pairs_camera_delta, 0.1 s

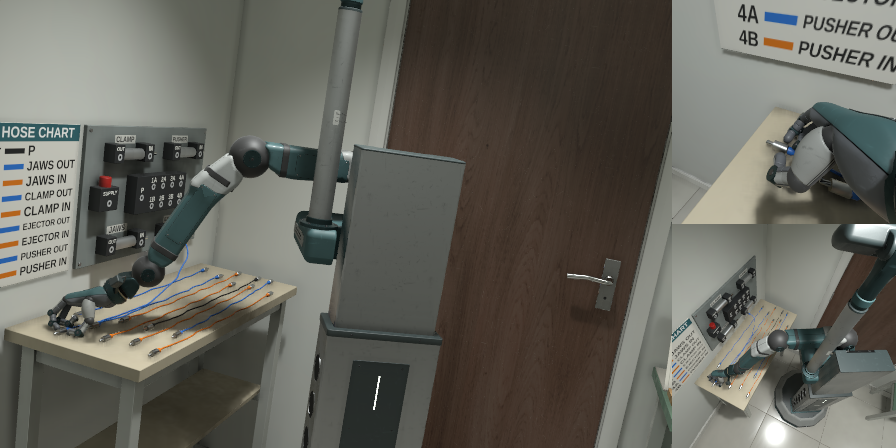R -620 251 1527, -37 86 -35, -91 -27 31, 11, tips 18 29 106, 17 66 108, 7 43 74. Base. Camera 602, 15 -97 -18

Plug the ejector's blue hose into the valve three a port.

position x=-1 y=+2 z=+1 rotation rx=+0.0 ry=+0.1 rz=+0.0 grip=+1 thumb thumb_x=-1 thumb_y=+0 thumb_z=+2 index index_x=+0 index_y=+1 index_z=+0 middle middle_x=+0 middle_y=+0 middle_z=-1 | base forward=+0 left=+0 turn_left=+0.0
